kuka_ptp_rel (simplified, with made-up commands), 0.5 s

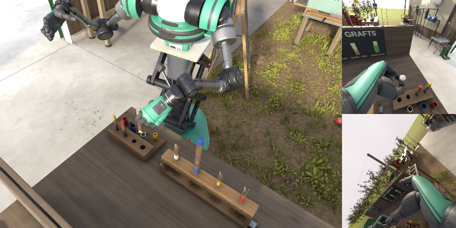R joints 14 42 27 124 -95 55 -103, 490 -270 424, 35 94 4, 93 -34 -10, 96, tips 15 -12 123, 21 106 124, 4 106 125, -13 107 122, -28 104 102. L joints 54 33 -20 87 67 -76 28, 612 156 232, -9 -60 -79, -99 12 1, 6, tips 15 -31 124, 16 -58 125, 7 -45 63, -10 -43 56, -22 -41 51. Torso joints 254. Base. Camera 1144 567 953, -61 -32 -73, -47 88 0

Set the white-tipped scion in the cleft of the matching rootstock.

L: PTP_REL {A1 -0.59, A2 4.81, A3 1.69, A4 10.34, A5 -13.43, A6 -2.44, A7 23.45}
L: GRIP(0.0)
